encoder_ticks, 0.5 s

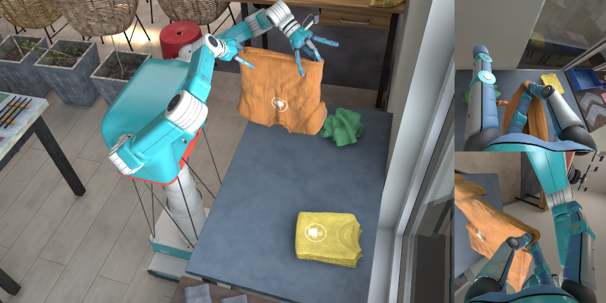R joints 132 26 -69 99 94 -43 77, 278 227 456, 22 79 -57, 62 33 71, 0, tips 0 -5 125, 75 0 122, 0 5 128, -85 0 117. L joints 84 65 -36 101 -103 74 10, 571 216 456, 75 -38 -54, 31 -53 79, 0, tips 0 4 124, 83 0 119, 0 -4 127, -75 0 122. Torso joints 412. Base. Camera 765 -1001 1369, -30 60 -74, 94 32 -12
3546,2341,1261,3169,3116,1557,2923,0,0,-5,125,75,0,122,0,5,128,-85,0,117,3003,2789,1644,3198,878,2895,2158,0,0,4,124,83,0,119,0,-4,127,-75,0,122,412,0,0,2048

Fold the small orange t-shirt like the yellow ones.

3510,2384,1239,3257,3146,1540,2956,0,0,29,94,75,0,122,0,-46,75,-85,0,118,2991,2739,1599,3236,826,2899,2227,0,0,-29,94,86,0,117,0,46,75,-76,0,122,413,0,0,2048
